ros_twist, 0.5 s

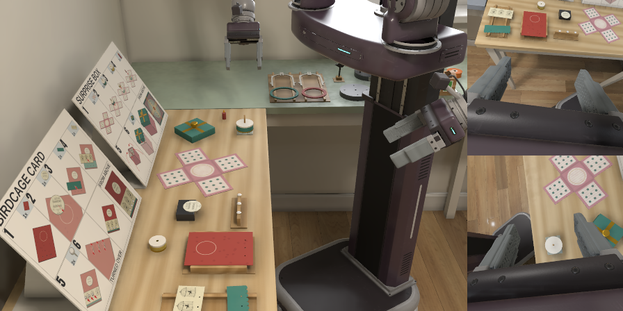R 247 -250 1028, 33 56 -76, 86 -50 0, 80. L 253 365 1061, 68 -46 -57, -59 -81 -4, 94. Base. Camera 947 994 1592, -40 -75 -52, -88 48 -3

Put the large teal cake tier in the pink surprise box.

right_twist: {linear: {x: -0.029, y: -0.047, z: -0.013}, angular: {x: -0.07, y: 0.04, z: -0.12}}
right_gripper: {position: 0.080}
left_twist: {linear: {x: -0.001, y: 0.000, z: 0.000}, angular: {x: 0.00, y: 0.00, z: 0.00}}
left_gripper: {position: 0.094}
cmd_vel: {linear: {x: 0.000, y: 0.000}, angular: {z: 0.000}}
